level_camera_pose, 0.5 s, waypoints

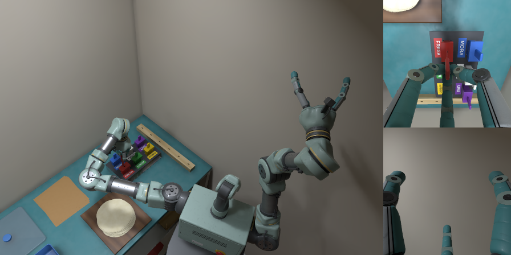R 400 551 637, 16 -18 97, 90 44 -6, 142, tips 0 -82 147, 71 41 147, -71 41 147. L -278 1328 899, -4 100 -4, -98 -3 21, 3, tips 0 11 146, 8 -5 146, -7 -4 146. Base. Camera 1533, 5 76 64, 100 -7 0
R600638409516482597590544494142t500500500i500500500m500500500 L430832475496600496402497521003t500500500i500500500m500500500 B500500500

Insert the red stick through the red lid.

L432834477496600496402497521000t500489494i486510490m513507492
